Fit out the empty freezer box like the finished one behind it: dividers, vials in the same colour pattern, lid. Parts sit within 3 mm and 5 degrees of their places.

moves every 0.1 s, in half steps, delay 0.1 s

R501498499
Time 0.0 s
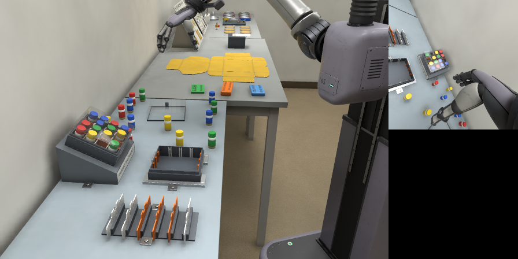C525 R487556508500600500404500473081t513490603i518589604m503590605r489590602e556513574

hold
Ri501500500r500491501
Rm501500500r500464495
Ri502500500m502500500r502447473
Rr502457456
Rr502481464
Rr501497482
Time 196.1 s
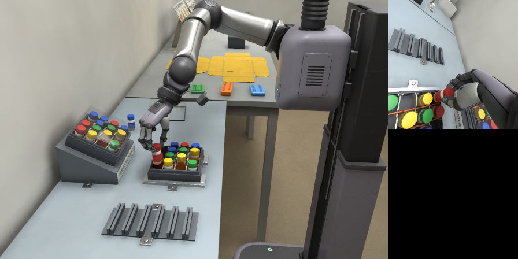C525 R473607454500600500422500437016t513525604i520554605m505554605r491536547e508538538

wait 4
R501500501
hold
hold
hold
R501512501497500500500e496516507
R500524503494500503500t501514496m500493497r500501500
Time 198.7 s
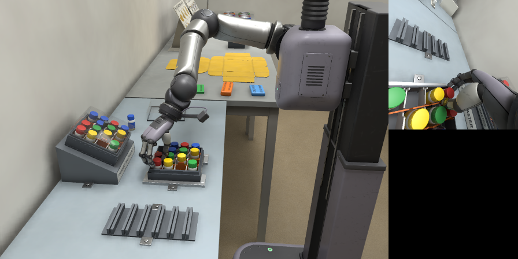C525 R473618454498600498422497437025t512521605i520559606m505559605r491537547e507545538

R501482499r500498505
R501462501r500499504
R500432506r500500504
R496412516e515454525
R485410540e519458547
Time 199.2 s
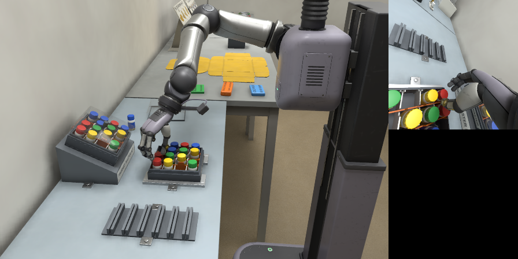C525 R473609455498600498422497438027t512520605i520559606m505559605r491534555e508540540

R475426569e523470567
R464458599501500499500e525486582
R457488615e527502589
R455508624e528514591
R453516625501500499500e529522586
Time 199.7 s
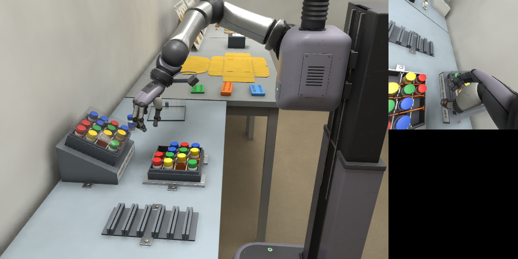C525 R466600473499600498422498437027t512520605i520559606m505559605r491534555e512536553

R453518625e531524579
R453520625e532528572
R455520624e533528565
R453520625501500499500e531532558
R453518625e529534551
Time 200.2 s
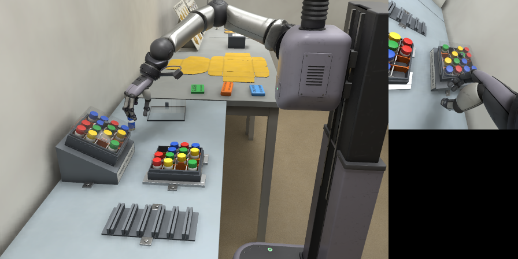C525 R456604500499600498422498437027t512520605i520559606m505559605r491534555e519541570

R453518622503500500500e526534543
R455520621503500500500e520538534
R457524612
R470530581
R482536546
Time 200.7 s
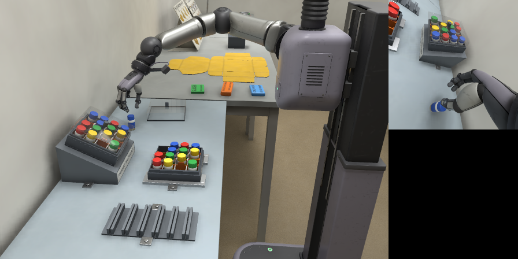C525 R446609526500600499422500438027t512520605i520559606m505559605r491534555e524549580

R494530516
R499520504
hold
hold
hold
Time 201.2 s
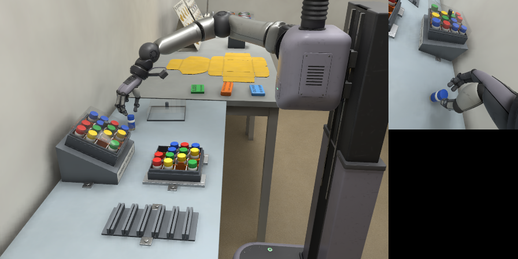C525 R444614530500600500422500437027t512520605i520559606m505559605r491534555e525552580

hold
hold
R501498496
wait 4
R503506497
R503516497
R501524496
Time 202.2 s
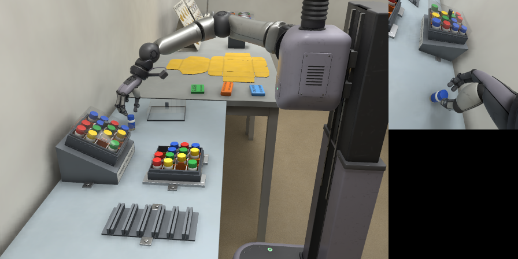C525 R444614529500600500422500437027t512520605i520559606m505559605r491534555e524553580

R500524497
R500516497
hold
hold
hold
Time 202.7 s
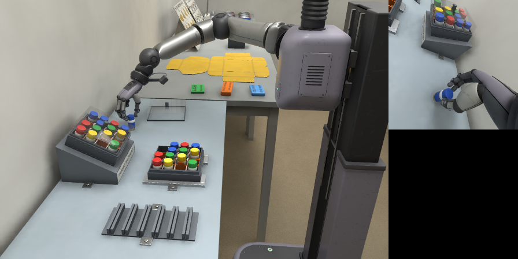C525 R444618529500600500422500437027t512520605i520559606m505559605r491534555e524554580

Rt500505500i500495500m500496500
Rt500506500i500494500m500495500
Ri500494500m500495500
Rt501500500i500494500m500495500
Rt501505498i499497499m500499499
Rt501511497i499496498m500497498r500500498
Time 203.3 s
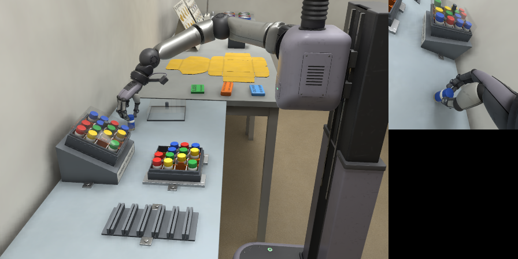C525 R444618529500600500422500437019t512523605i521553606m505554606r491534555e524554580

Rt501516496i499496498m500497498
Rt501511497r500500498
R501496499r500500498
R503480497r500500498
R507462490r500500498
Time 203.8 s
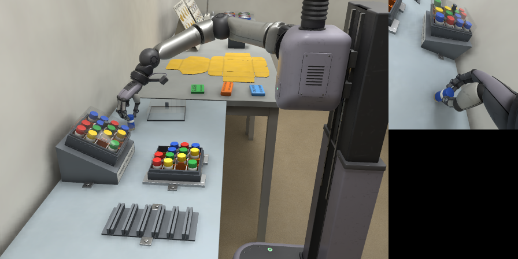C525 R444618529500600500422500437017t512525604i520554605m505555605r491534552e524554580

R524452459e504474501
R543450426r500500498e501466496
R562460397
R570468382
R574476378501500499500t501511497i499494498m500494498r500501498
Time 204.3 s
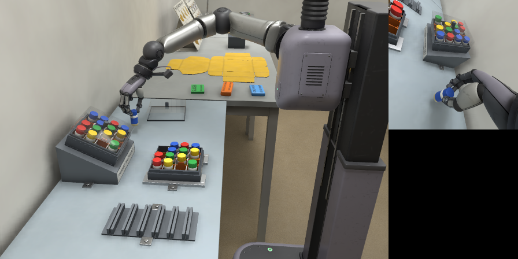C525 R450610519500600500422500438017t512525604i520554605m505555605r491534550e524548579

R574478375t501513496i499493498e475460456
R574478375t501514496m499493498r500501498e472466450
R574478375e471472446
R572478379r500501499e469476439
R568482386
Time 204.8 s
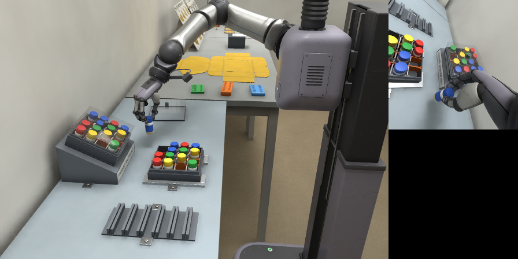C525 R467605491500600501422501437016t512525604i521553605m505554605r491535547e518539567

R550498416
R530516449
R515524478
R504518493
R501508499
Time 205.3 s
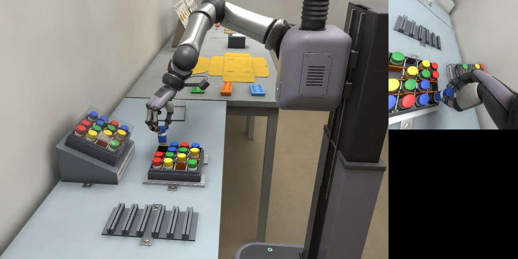C525 R475606477500600501422501438016t512525604i521553605m505554605r491536547e514538560

hold
hold
R501500499
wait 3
R503512500499500504500
R503526500497500506500
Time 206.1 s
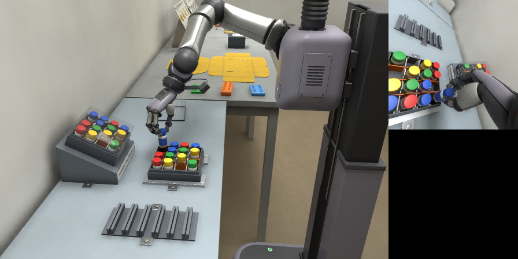C525 R475607477500600500422500438016t512525604i521553605m505554605r491536547e514538560

R504544501497500506500
R501552501
R501548499
R501536499
R501520499
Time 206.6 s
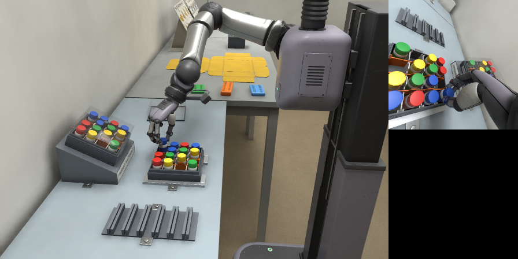C525 R475616477498600499422498438016t512525604i521553605m505554605r491536547e512544560

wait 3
Rt500507498i499496499m500497498
Rt499500500i500499500m500499500
Rt500499500i500502500m500502500
Rt500498500i500503500m500503500
Rt500497500i500504500m500504500
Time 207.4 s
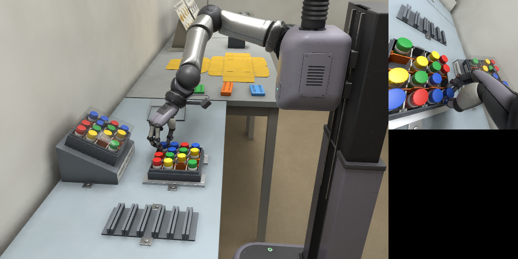C525 R476618477498600499422497438019t512523604i521555605m505556605r491536547e512545560

hold
Ri500502500m500501500r500499502
Rt501499500r500499504
R501490499r500499504
R501474499i499500500m501500500r500499505
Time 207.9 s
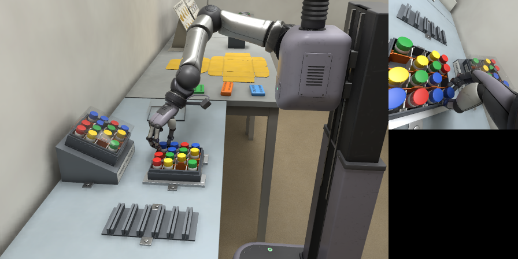C525 R475618477498600499422497438025t512521604i521558605m505559605r491535550e512545560

R500450503r500499504e512474511
R501424514r500499504e522460523
R501428544
R500454584
R498486615
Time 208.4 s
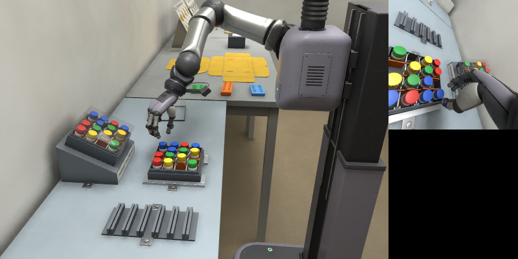C525 R475608480497600499422497438025t513521604i520558605m506559605r491534555e515539563

R498504630501500499500
R498510633e575516593
R499512632501500499500e579522586
R499512632e581524577
R498512633501500499500e584528571
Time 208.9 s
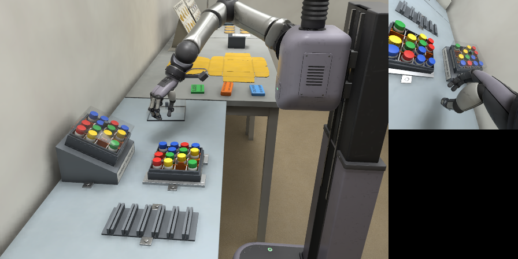C525 R475607509498600499422498438025t513521604i520558605m506559605r491534556e534541586

R496512632
R496512632501500499500
R496512632
R498512633501500499500
R499512632
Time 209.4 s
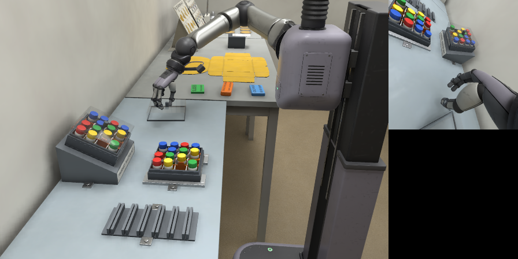C525 R474610538499600499422499438025t513521604i520558605m506559605r491534556e550547597

R499512629501500499500
R498514609
R498518577
R499518543
R499516516503500500500
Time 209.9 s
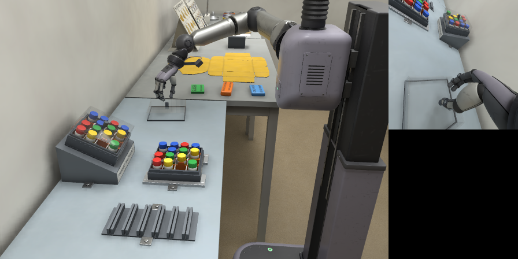C525 R473613561500600499422499438025t513521604i520558605m506559605r491534556e558551600

hold
hold
R501500499
hold
hold
hold
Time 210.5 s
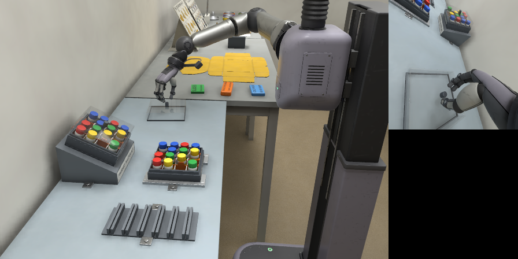C525 R473615563500600500422500438025t513521604i520558605m506559605r491534556e558552600

R500508497
R499518499
R499526499501498499500e493510499
R499526499
R500518497
hold
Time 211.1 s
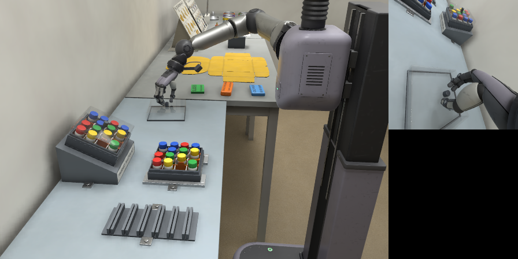C525 R473620563500600501422501437025t513521604i520558605m506559605r491534556e557553600

hold
hold
Rt500504500i500495500m500495500
hold
Rt500504500i500495500m500495500
Rt500504500i500494500m500495500
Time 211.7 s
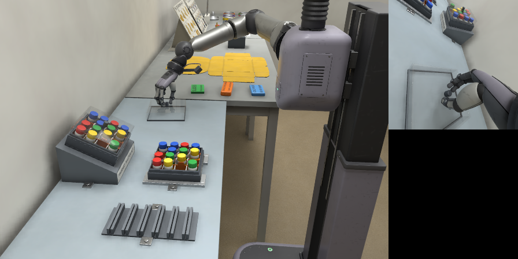C525 R473620563500600501422500437020t513523604i520555606m506555605r491534556e557553600

Ri500494500m500495500
Rt500504500i500494500m500495500
Rt500504500i500493500m500495500
Rt500499500i500493499m500495500
Rt500501499i500495499m500499499
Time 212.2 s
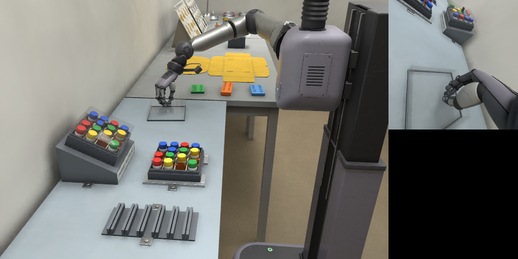C525 R473620563500600501422500437008t513527605i520548606m506548606r491534556e557553600

Rt500507498i499498498m499498498r500500499
Rt501513496i499498498m499498498r500500497
Rm500497499
R500492500t501510497i499496499
R501476499r500500498
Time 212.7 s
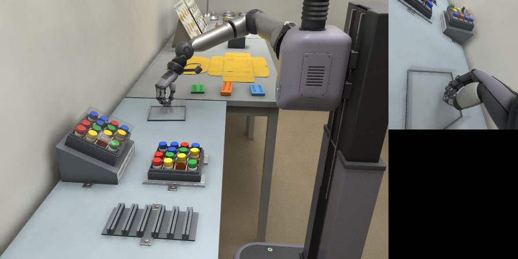C525 R473620563500600501422500437006t513529604i520547605m505547605r491534553e557554600

R501448493m499496498r500500498
R501418482t501508498i499495498m499495498r500500498
R505410456r500500498
R509424422500502500500
R515452392499504499500m500496498r500501498
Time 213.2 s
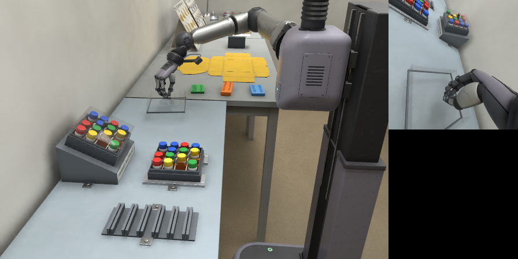C525 R473609561500600501422500437006t513528604i520547605m505547605r491534550e559551600

R517474372e464472486
R518490365500504500500e449470478
R518494362499504501500t501509497r500501498e438468470
R518498362499504501500e429460459
R519496360497504500500e423460451
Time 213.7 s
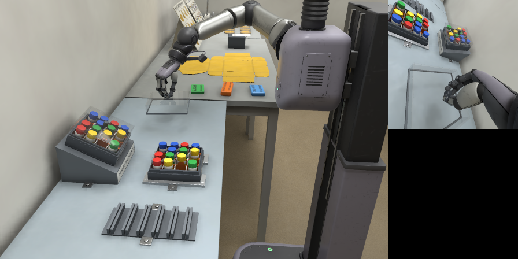C525 R476603535500600501420501439006t513528604i520547605m505546605r491535548e550544596

R519498360499504499500e417462440
R519496360499504499500e413464429
R518498362500504500500e413470420
R518496362499504501500e415474412
R518496362499504501500e418482403
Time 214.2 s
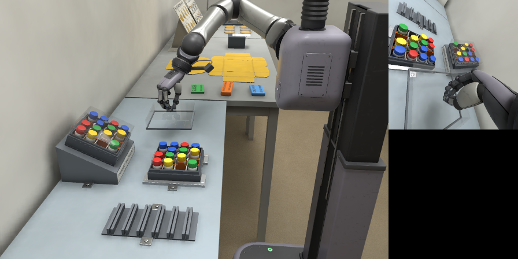C525 R480602503500600500419501442006t513529604i520547605m505547605r491536547e529535579

R518496362499506501500
R518496362
R518496365499504501500
R517498380
R513500409499502499500
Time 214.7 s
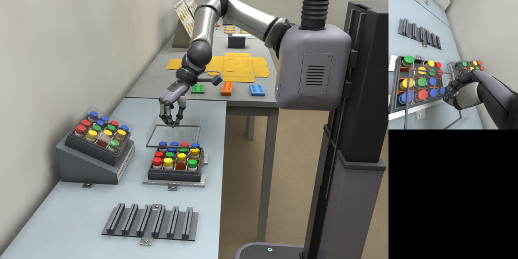C525 R484602474500600500417500444006t513529604i520547605m505547605r491536547e515532555

R509502443499502499500e481508450
R503504473
hold
hold
hold
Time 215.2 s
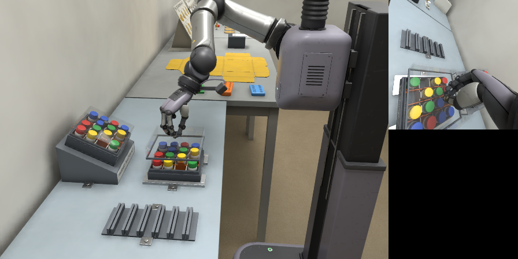C525 R485603464501600499416500445006t513529604i520547605m505547605r491536547e512533549

hold
hold
hold
R501500501
hold
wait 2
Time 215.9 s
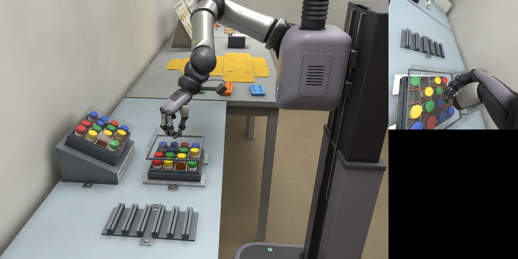C525 R485603465501600499416500445006t513529604i520547605m505547605r491535547e512533549

Rr500499501
hold
hold
Rr500499500
hold
Rr500499500
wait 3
R504508498502498504500
R506518497502494507500
R506532497
R503536497
R501536499
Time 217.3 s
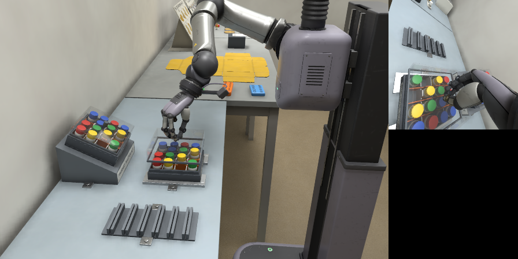C525 R486606464498600500418498443006t513529604i520547605m505547605r491533548e511535548

R501528499
R501522499
R500518500
R500514500
hold
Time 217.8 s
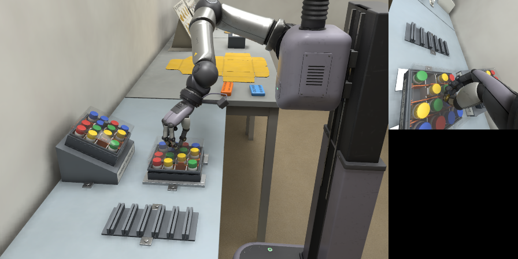C525 R486612464497600500418498443005t513529604i520547605m505546605r491533548e510538547

Rr500499501
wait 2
R500512500r500499501
R500518500t501506498
R500522500i499497499
hold
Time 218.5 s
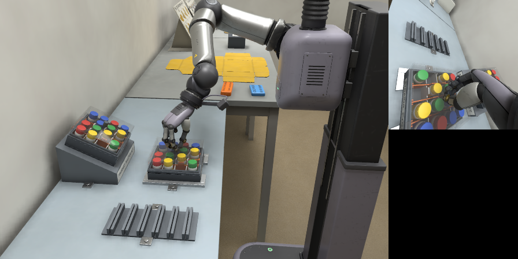C525 R486613464497600499418497443006t513528604i520547605m505546605r491532549e510538547

R503510500
R503502500
R503500500t501504499
Ri500498499
hold
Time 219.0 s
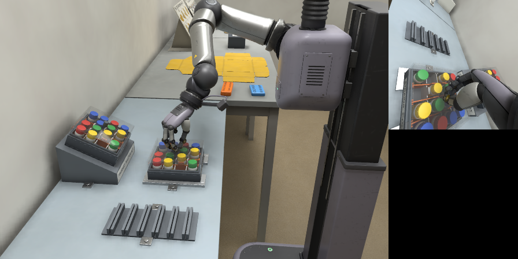C525 R486613464498600500418498443006t513528604i520547605m505546605r491532549e510538547

hold
R501500499t500502500i499499500m500498499
Rt499500500i499500500m500499500
Rt500498500i500501500m500502500
Rt500497500i500503500m500503500
Rt500496500i500504500m500504500
Rt500491500i501511500m500511500r500500502
Rt500488500i501514499m500511500r500501504
Rt500487500i500513499
Rt500490500i499505500r500502503
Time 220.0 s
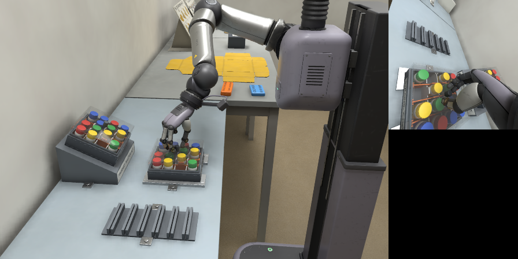C525 R486613464498600500418498443025t513520604i521558605m505557605r491532551e510538547

Rt500493501i499499501r500501503
R500490500
R500474500t500498501
R504448498t500502500e512474508
R508418497t500507500e519458512
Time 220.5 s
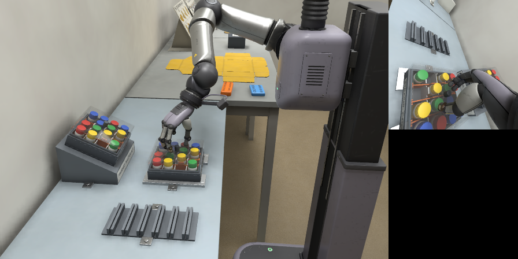C525 R486611464498600500418498443038t512510605i520561605m505561605r491533555e511536547

R521396495t500507500e528444514
R538388494e533436511
R546400494t500503500e532442510
R544422494e526456507
R531450496e517474502
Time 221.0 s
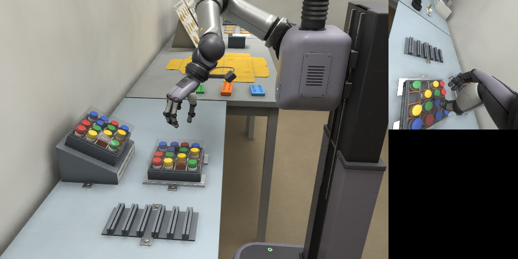C525 R491592464497600500418498443031t513517605i520561605m505561605r491533555e516526550

hold
hold
R501498499
hold
hold
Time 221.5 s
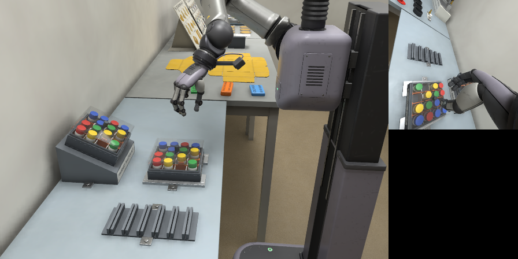C525 R494585463497600500418498443030t513518605i520561605m505561605r491533555e518523550

hold
hold
hold
hold
hold
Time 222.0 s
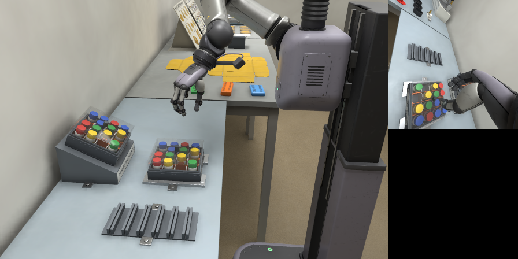C525 R494585463497600500418498443030t513518605i520561605m505561605r491533555e518523550

done
